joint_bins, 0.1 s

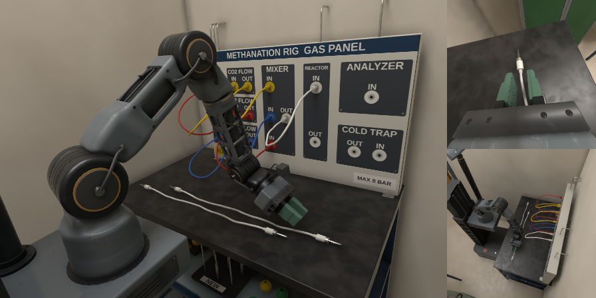R joints 13 46 116 92 -57 159, 426 -250 57, -6 -85 -53, -100 7 -1, 22. Torso joints 512. Base. Camera -157 -483 485, 74 57 -35, 58 -81 -10

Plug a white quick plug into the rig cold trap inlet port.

132 130 126 124 130 127 59 128 128 128 128
